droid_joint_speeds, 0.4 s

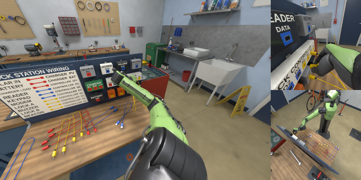R joints 24 58 100 -113 117, 463 -614 218, 45 -42 -79, -58 -81 10, 2, tips 16 35 124, 16 58 125, 7 46 61, -10 44 55. Torso joints 715. Base. Head -60 36. Camera 94 -76 607, 41 -70 -58, -86 -50 0

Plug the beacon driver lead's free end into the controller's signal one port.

[-0.02, 0.01, 0.02, -0.01, 0.01, 1.00, 0.000, 0.000, 0.000, 0.000, 0.000, 0.000, 0.000, 0.000, 0.003, 0.000, -0.003, 0.003, 0.000, 0.000, 0.000, 0.000, 0.00, 0.00]
